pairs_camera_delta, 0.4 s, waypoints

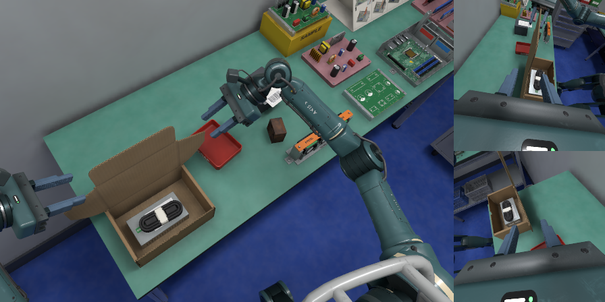R -40 -66 871, -76 56 34, -42 -82 39, 46. L -316 79 704, 65 -22 73, 60 73 -32, 46. Base. Camera 970, 9 -46 -89

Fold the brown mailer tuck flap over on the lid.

R: position x=+0 y=+0 z=+0 rotation rx=+0.0 ry=+0.0 rz=+0.1 | L: position x=+43 y=-25 z=+19 rotation rx=+0.2 ry=+0.1 rz=+0.3 grip=-13 | base forward=+0 left=+0 turn_left=+0.0
